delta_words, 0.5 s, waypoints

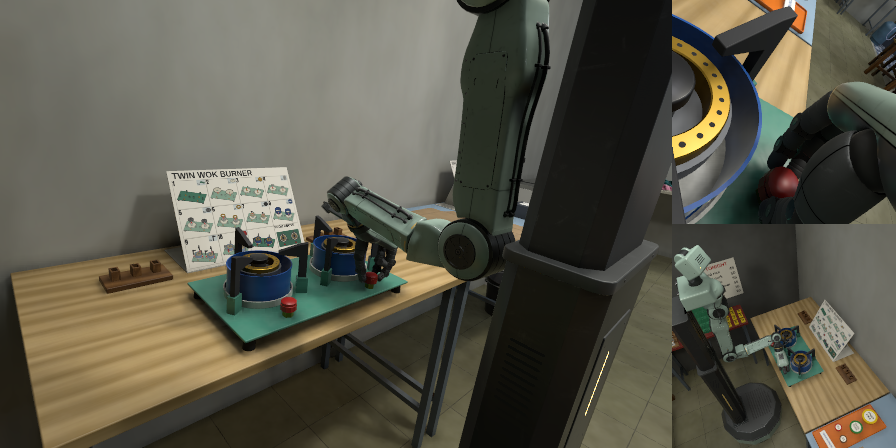R 139 430 944, 0 100 0, 85 0 52, 28, tips 19 30 149, 31 76 150, 8 79 150, -13 52 68. Base. Camera 503, 3 30 95, 99 -10 0

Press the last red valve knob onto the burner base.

R up 2 tipaway 0 open 15t500492500i500511500m500510500r500498505 B500500500
